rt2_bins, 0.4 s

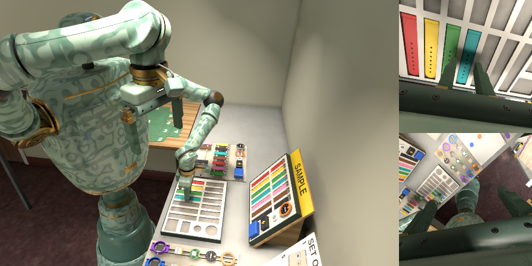R 463 -158 583, 3 0 -100, -10 -99 0, 110. L 301 148 47, 0 0 -100, 40 -92 0, 31. Base. Camera 790 -491 885, -46 70 -55, 83 55 -1

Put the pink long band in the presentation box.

0 128 128 128 128 128 128 0 124 180 156 128 128 128 184 128 128 128
